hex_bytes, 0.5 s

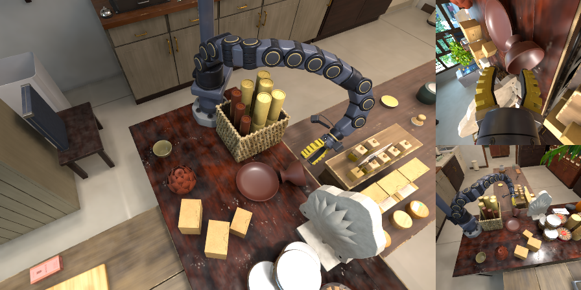R 301 634 376, -68 60 -42, 65 76 4, 42. Camera 1666, 0 83 56, 100 0 0

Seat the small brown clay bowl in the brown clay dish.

7ED7BFA138008008008BE
